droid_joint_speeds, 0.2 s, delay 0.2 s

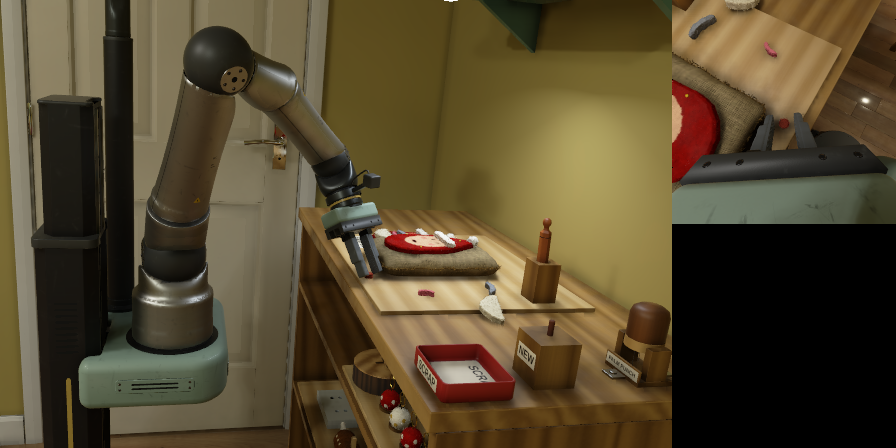R joints -100 -29 -72 137 -67 70 -59, 396 -33 28, 31 -45 -84, -82 -57 0, 28. Torso joints 376. Camera 75 -1113 404, 22 94 -25, 98 -21 7

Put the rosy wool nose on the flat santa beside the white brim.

[-0.01, 0.00, -0.01, 0.00, 0.00, 0.00, 0.01, 0.75, 0.002]
